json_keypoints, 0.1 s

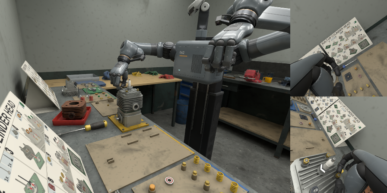R 573 -85 174, -1 -2 -100, 91 42 -2, 5, tips 16 30 107, 25 60 109, 6 45 64, -13 42 57. L 539 373 318, 0 0 -100, -100 0 0, 6, tips 17 -30 108, 25 -62 109, 6 -44 75, -13 -40 66. Base. Camera 977 584 379, -62 -73 -29, -77 64 4
{"right": {"points": [574.4, -83.4, 294.4, 561.1, -90.8, 174.7, 584.1, -80.1, 174.2], "thumb": [16.4, 30.5, 106.8], "index": [25.1, 60.0, 109.2], "middle": [5.6, 44.7, 63.8], "ring": [-13.5, 41.8, 56.8]}, "left": {"points": [538.4, 372.9, 438.4, 525.5, 373.3, 318.4, 551.7, 373.4, 318.5], "thumb": [17.2, -30.5, 107.8], "index": [25.3, -62.4, 109.5], "middle": [5.6, -43.9, 74.6], "ring": [-13.1, -40.1, 66.3]}, "base": [0.0, 0.0, 0.000]}

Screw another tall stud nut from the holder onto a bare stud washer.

{"right": {"points": [575.6, -82.4, 296.1, 565.5, -93.5, 176.3, 583.4, -73.3, 175.9], "thumb": [16.4, 29.9, 106.9], "index": [24.9, 62.8, 109.1], "middle": [5.6, 44.3, 64.8], "ring": [-13.5, 41.8, 57.8]}, "left": {"points": [539.0, 374.2, 437.7, 526.2, 374.5, 317.7, 552.1, 374.6, 317.7], "thumb": [17.3, -30.5, 107.8], "index": [24.9, -61.6, 109.4], "middle": [5.6, -43.3, 74.5], "ring": [-13.3, -40.1, 65.7]}}
